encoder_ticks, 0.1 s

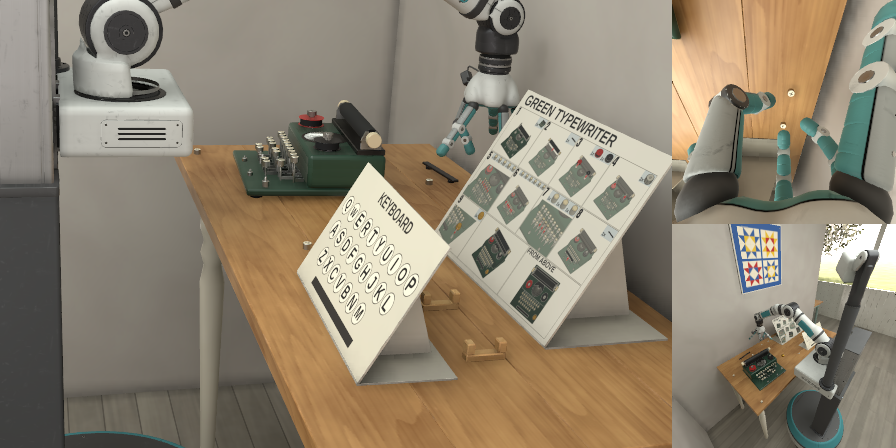R joints -4 51 68 0 60 52, 736 52 115, 2 0 -100, 67 -74 1, 44, tips 0 -30 146, 112 -36 130, 18 24 146, -18 24 146, -113 -37 129. Torso joints 669. Base. Camera -42 -1616 580, 27 91 -33, 96 -26 7
1998,2626,2821,2049,2733,2642,44,0,-30,146,112,-36,130,18,24,146,-18,24,146,-113,-37,129,669,0,0,2048

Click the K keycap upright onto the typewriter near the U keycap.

2007,2710,2754,2046,2724,2677,44,0,-29,146,113,-37,130,17,24,146,-18,24,146,-114,-37,128,669,0,0,2048
